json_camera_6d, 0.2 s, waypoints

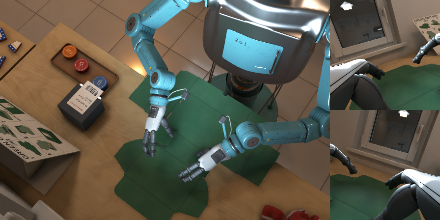R -14 117 1414, 21 84 49, -57 52 -64, 96, tips 20 -13 123, 21 106 124, 4 106 125. L 88 186 1381, -57 32 75, 55 -53 64, 96, tips 19 8 123, 21 -106 124, 4 -106 125. Base. Camera 1382, -2 -42 -91
{"right": {"position": [-0.014, 0.117, 1.414], "rotation": [0.794, 0.143, -0.591, -0.570, 0.515, -0.640], "gripper": 0.096, "thumb": [0.020, -0.013, 0.123], "index": [0.021, 0.106, 0.124], "middle": [0.004, 0.106, 0.125]}, "left": {"position": [0.088, 0.186, 1.381], "rotation": [-0.605, -0.785, -0.129, 0.551, -0.531, 0.644], "gripper": 0.096, "thumb": [0.019, 0.008, 0.123], "index": [0.021, -0.106, 0.124], "middle": [0.004, -0.106, 0.125]}, "base": [0.000, 0.000, 0.000]}

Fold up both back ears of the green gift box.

{"right": {"position": [-0.017, 0.112, 1.406], "rotation": [0.793, 0.144, -0.591, -0.571, 0.514, -0.641], "gripper": 0.096, "thumb": [0.016, -0.013, 0.123], "index": [0.021, 0.106, 0.124], "middle": [0.004, 0.106, 0.125]}, "left": {"position": [0.091, 0.184, 1.371], "rotation": [-0.606, -0.785, -0.129, 0.550, -0.530, 0.645], "gripper": 0.096, "thumb": [0.015, 0.007, 0.123], "index": [0.021, -0.106, 0.124], "middle": [0.004, -0.106, 0.125]}, "base": [0.000, 0.000, 0.000]}
